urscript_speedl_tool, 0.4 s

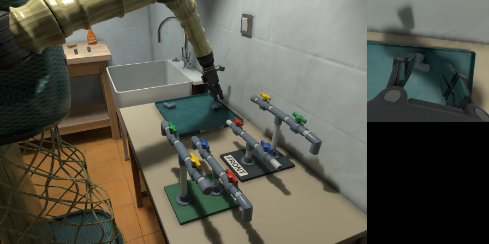R 169 556 1306, 30 95 0, 15 -4 -99, 67. Base. Camera 653, -1 48 88, 100 2 0

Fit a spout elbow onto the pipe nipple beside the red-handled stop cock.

speedl(in_tool([-0.006, -0.022, 0.027, 0.04, 0.00, 0.06]), a=5)
rq_move(103)
set_base([0.000, 0.000, 0.000])
